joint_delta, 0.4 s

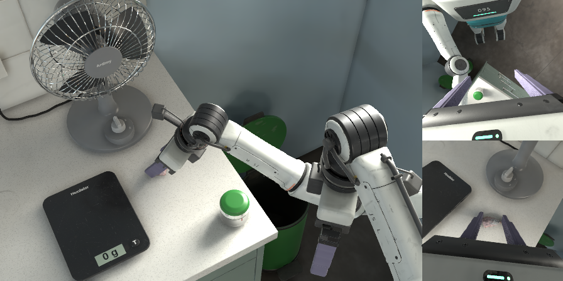R joints 92 -18 38 33 132 85 7, 755 -197 927, 51 -12 -85, -22 -97 0, 55. L joints 153 -4 -116 46 155 -115 51, 372 0 1155, 0 0 -100, 0 100 0, 128. Torso joints 176. Camera 411 454 1974, 19 -57 -80, -96 -28 -3

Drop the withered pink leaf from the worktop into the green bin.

R511513450497550530505496 L501500500499500499500500
